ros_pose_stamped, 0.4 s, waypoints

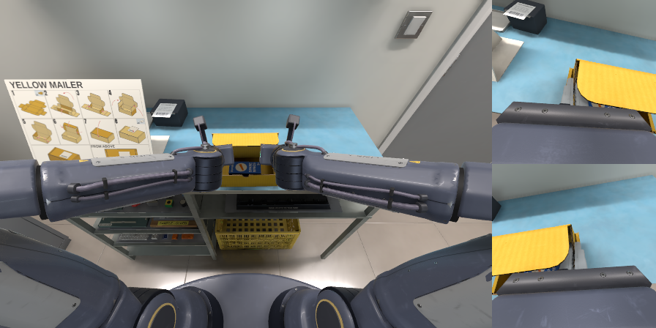R 468 -94 128, 83 -1 -56, -4 -100 -4, 2. L 464 93 128, 82 6 -57, 11 -99 5, 2. Base. Head 0 49. Camera 49 0 535, 66 0 -75, 0 -100 0
right_pose: {position: {x: 0.4683, y: -0.0939, z: 0.1282}, orientation: {x: -0.884, y: 0.027, z: -0.467, w: 0.007}}
right_gripper: {position: 0.0025}
left_pose: {position: {x: 0.4635, y: 0.0932, z: 0.1276}, orientation: {x: -0.884, y: -0.060, z: -0.464, w: 0.005}}
left_gripper: {position: 0.0023}
base: {forward: 0.0000, left: 0.0000, turn_left: 0.000}
head: {pan: -0.002, tilt: 0.849}

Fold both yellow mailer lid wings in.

right_pose: {position: {x: 0.4546, y: -0.0932, z: 0.1044}, orientation: {x: -0.820, y: 0.025, z: -0.571, w: 0.015}}
right_gripper: {position: 0.0031}
left_pose: {position: {x: 0.4500, y: 0.0918, z: 0.1050}, orientation: {x: -0.819, y: -0.056, z: -0.571, w: 0.005}}
left_gripper: {position: 0.0030}
base: {forward: 0.0000, left: 0.0001, turn_left: 0.000}
head: {pan: -0.003, tilt: 0.850}
